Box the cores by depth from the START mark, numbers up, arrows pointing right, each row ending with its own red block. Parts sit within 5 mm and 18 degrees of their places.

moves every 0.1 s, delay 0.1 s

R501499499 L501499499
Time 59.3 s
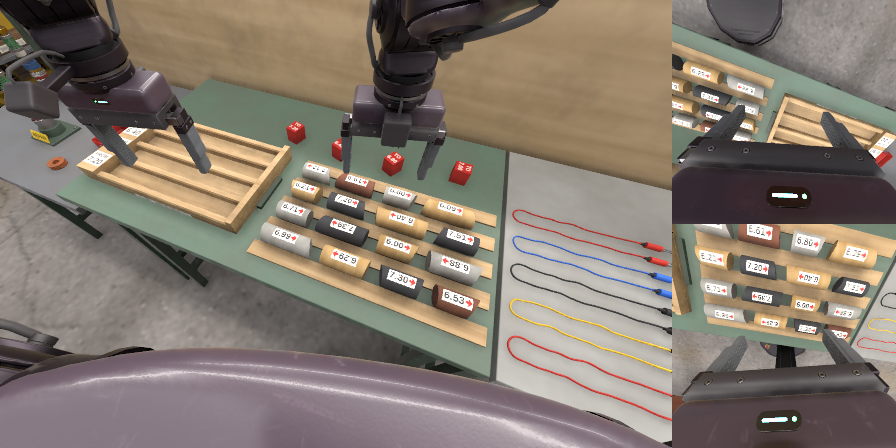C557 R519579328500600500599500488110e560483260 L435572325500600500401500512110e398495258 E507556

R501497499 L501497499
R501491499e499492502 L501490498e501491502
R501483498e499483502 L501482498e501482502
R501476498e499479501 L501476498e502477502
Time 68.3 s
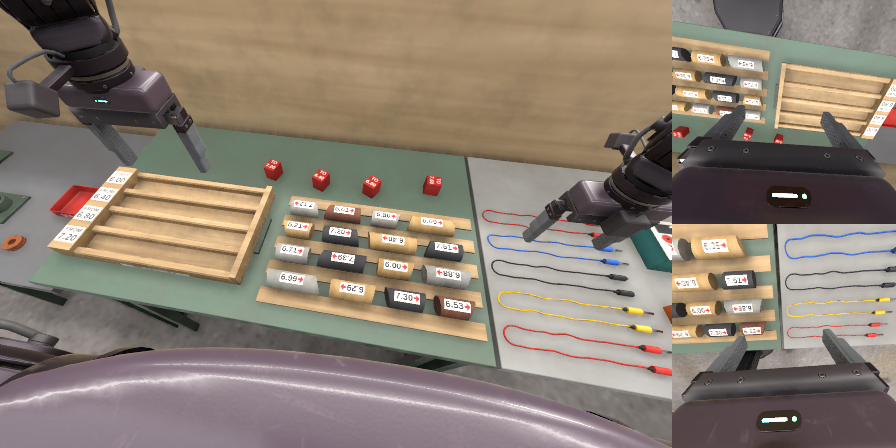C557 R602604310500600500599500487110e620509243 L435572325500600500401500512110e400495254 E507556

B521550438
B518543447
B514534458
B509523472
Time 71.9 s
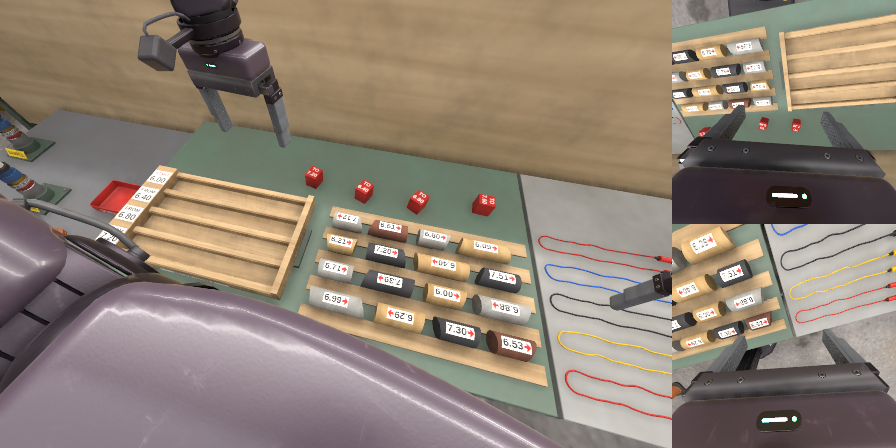C557 R621604273500600500590500456110e614509202 L466571339510599495411512544110e404499288 E526557

L497502490495504488500e481519497
L499502489494505486500e480523498
L502502487494506485500e480526499
L506502486494507483500e480529501
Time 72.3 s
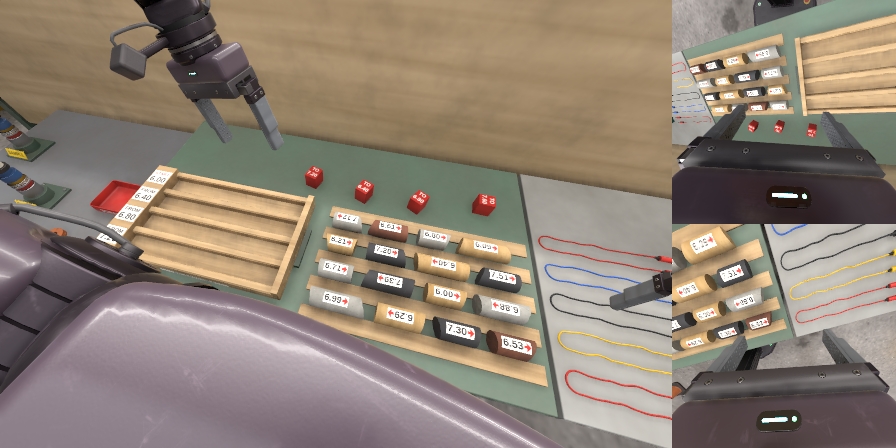C557 R621604273500600500590500456110e614509202 L465572335528595486418532547110e395508286 E526557

L509502484494509482500e481532503
L512501482494511480500e484535504
L516500480494513479500e487538507
L520498478495515478500
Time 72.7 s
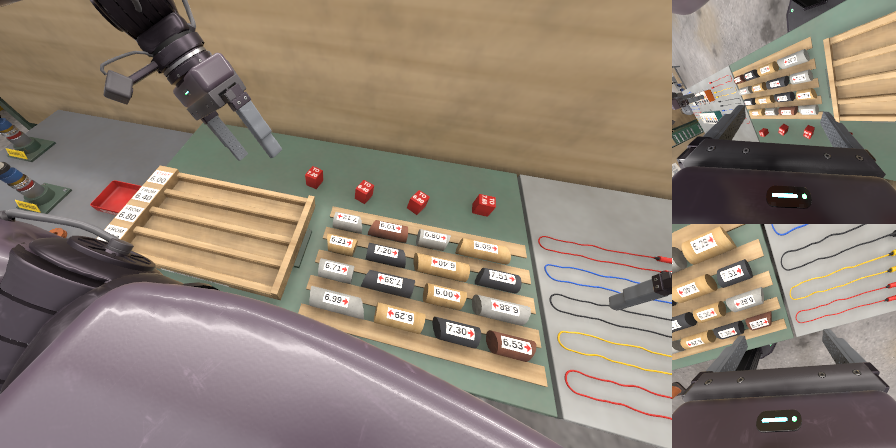C557 R621604273500600500590500456110e614509202 L469574329550582472437557553110e386523287 E526557

L523496477495516477500
L526494477495517477500e499541519
L527494478496517477500e505543523
L529495481496515479500e510543525
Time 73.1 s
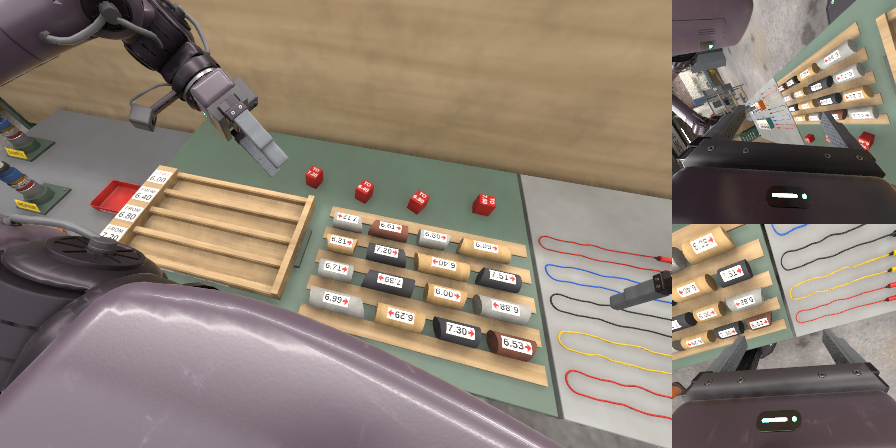C557 R621603273500600500590500456110e614509202 L480572320566558452475577559110e384541293 E526557

L532496484497514482500e517539530
L535499488496512485500e524537532
L539502491496509488500e528534533
L543506493497508492500e535529533
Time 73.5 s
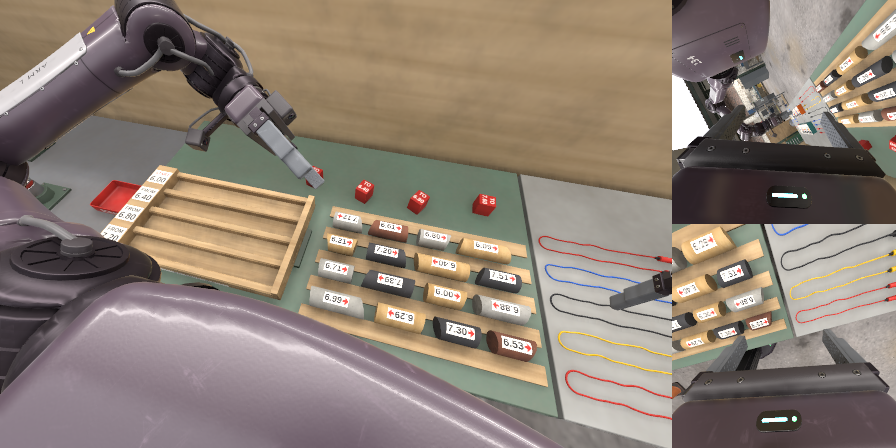C557 R621603273500600500590500456110e614509202 L494570313567536434511582556110e390558305 E526557

L546509492497507496500e539522533
L549512489498506499500e542517532
L550515485500506501500e546512531
L550517481502507503500e551506530
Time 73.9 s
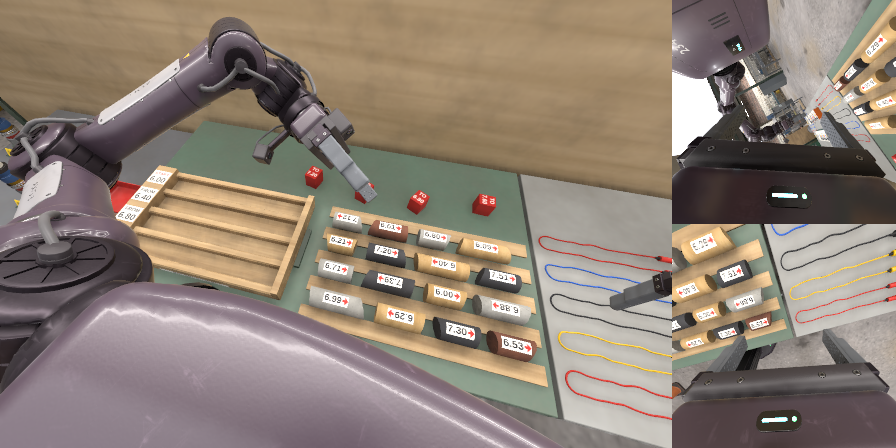C558 R621604273500600500590500456110e614509202 L514575310561527425524583550110e407568319 E526557

L549519477503508505500e553499526
L547521473505508507500e554494522
L543524471508508508500e554488518
L538527470510507508500e552485514
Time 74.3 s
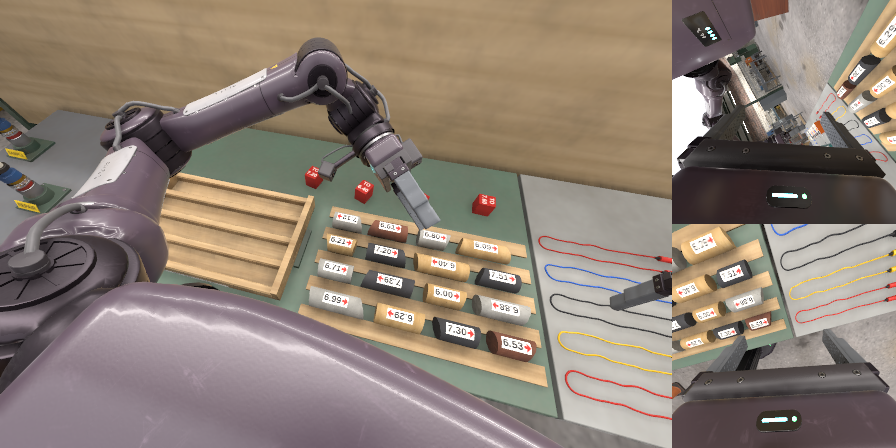C558 R621604273500600500590500456110e613509202 L536583300548534419524583550110e429569331 E526557

L533529471512507509500e552482509
L528532474514507509500e552480505
L523534478516506509500e550477502
L519535482517506509500e548474497
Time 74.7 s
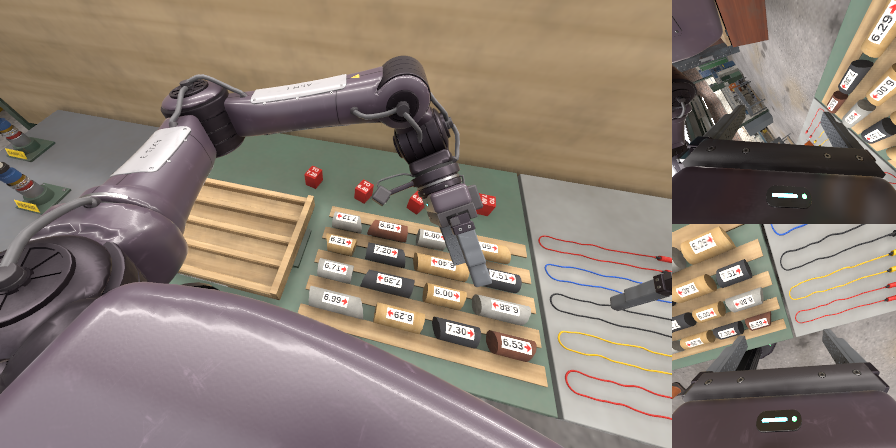C558 R621604273500600500590500456110e613509202 L552596288532554422521576561110e453561335 E526557

L515534487518506508500e545474492
L511534493519505507500e541477491
L508532499520504507500e538476488
L506530504520504506500e535475486
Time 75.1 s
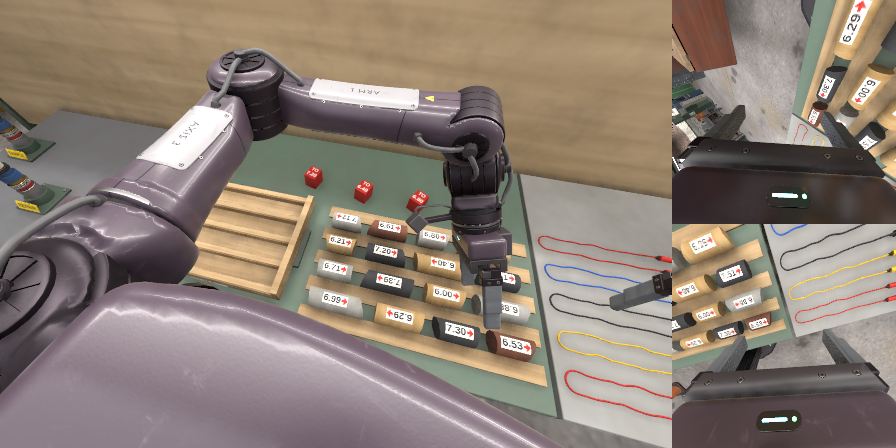C558 R621604273500600500590500456110e613509202 L559612282517576438518560578110e472551333 E526557

L505527509519504505500e532478484
L504523513518503504500e529482483
L503520515518503503500e525482483
L502517517517503503500e524484482
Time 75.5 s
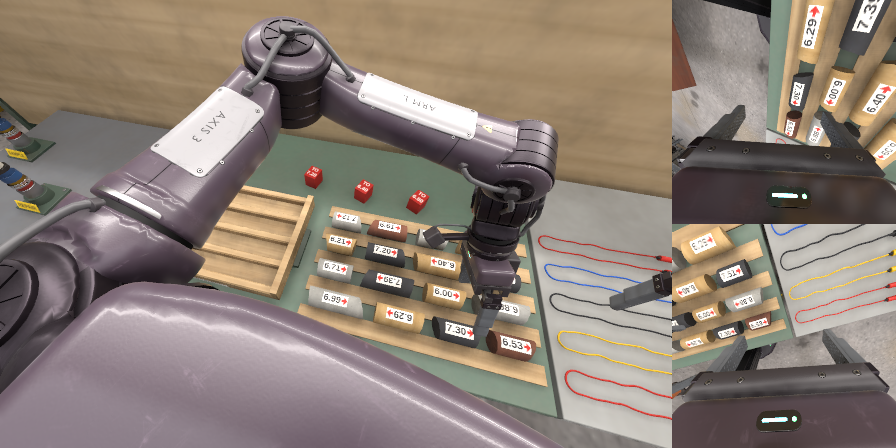C557 R621604273500600500590500456110e613509202 L562625286507592462519537591110e486541326 E526557

L502513517516503502500e521487483
L502510517514502501500e518488484
L502507516512502501500e515489485
L501504515511502501500
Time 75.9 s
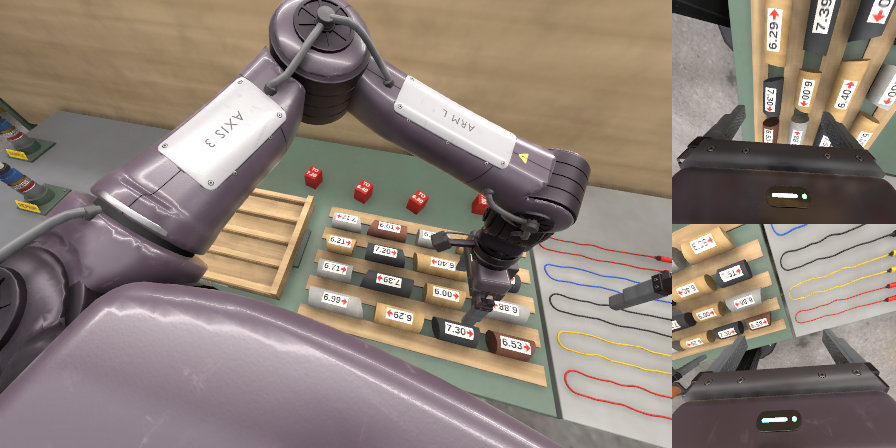C557 R621604273500600500590500456110e613509202 L564632293502599484522515596110e494534319 E526557

L501503512509501501500
L500502509506501501500
L500501506504501500500
hold
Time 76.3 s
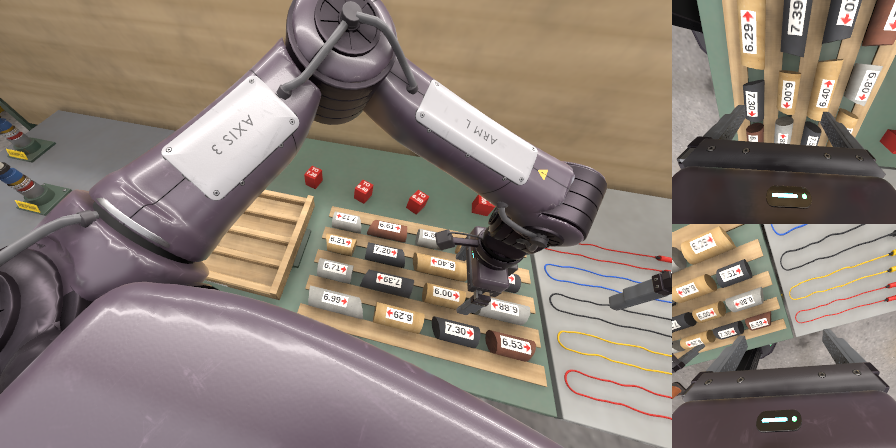C557 R621604273500600500590500456110e613509202 L565633299500600498524502597110e498532315 E526557

L498499500501500500500
hold
hold
L499500499
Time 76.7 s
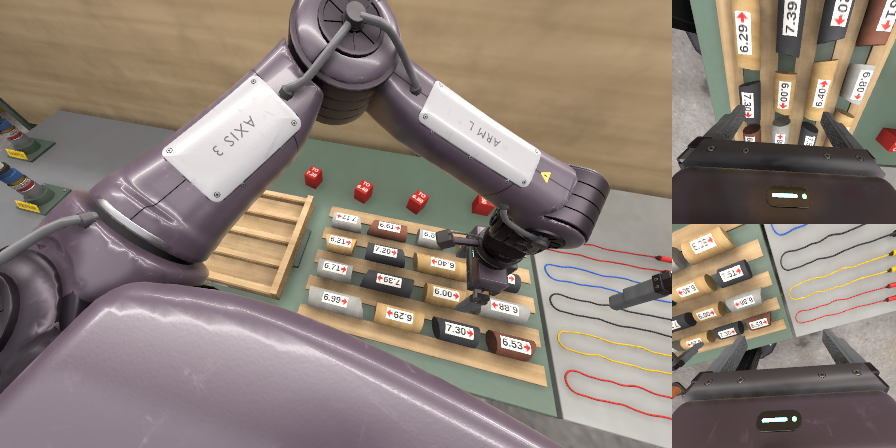C557 R621604273500600500590500456110e613509202 L565633300500600500524500597110e499532315 E526557

hold
L499499500500500500460
L498499500500500500460
L498499500500500499460
hold
L499499499500500500500
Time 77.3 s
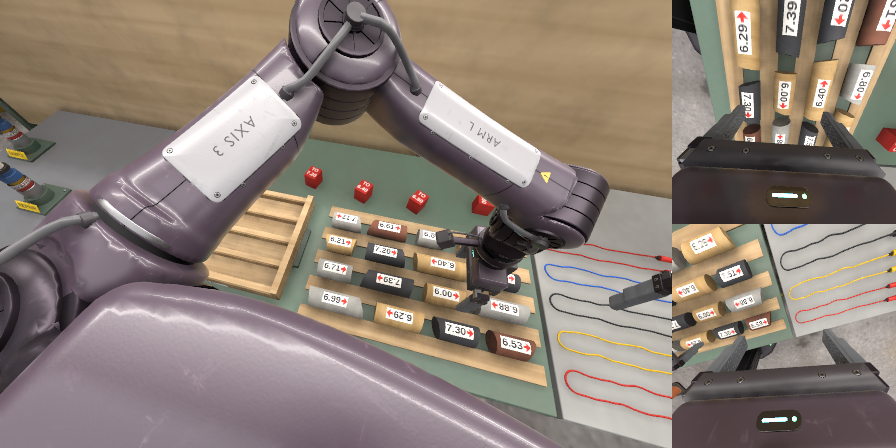C557 R621604273500600500590500456110e613509202 L565633300500600500524500597110e499532315 E526557

L499500499500500500465
Le503499497
L498499499
L498501499
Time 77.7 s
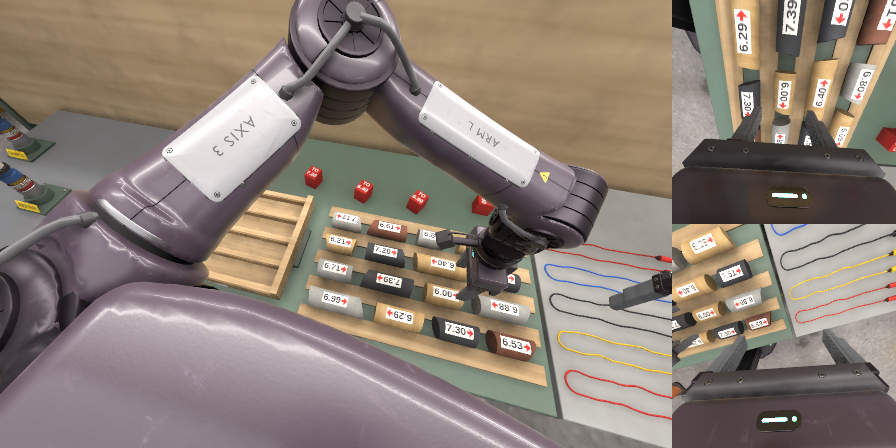C557 R621604273500600500590500456110e613509202 L565634300500600500524500597063e499531315 E526557

L498509500
L498519500
L498529499
L498534499e507526500
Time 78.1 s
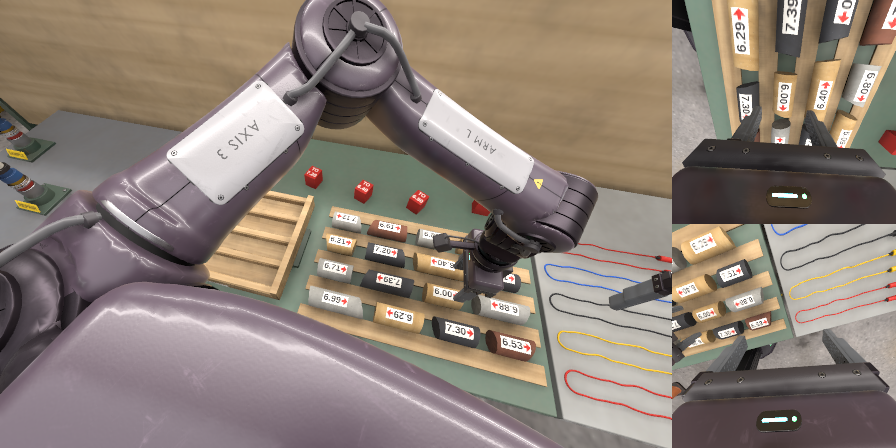C557 R621604273500600500590500456110e613509202 L565638300500600500524500597063e500534315 E526557

L499535499e505535502
L499533500e503536503
L498527500e503528500
L498520500e505517498
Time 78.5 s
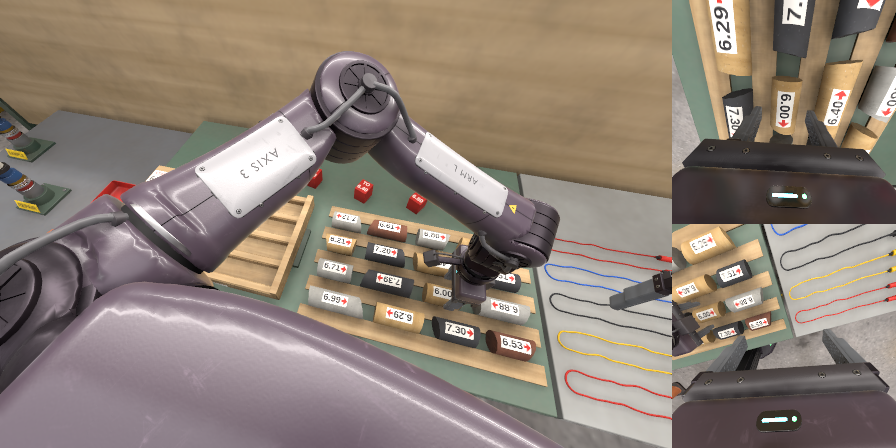C557 R621604273500600500590500456110e613509202 L565653300500600500524500597063e501547316 E526557

L499512499
L499506499
hold
hold
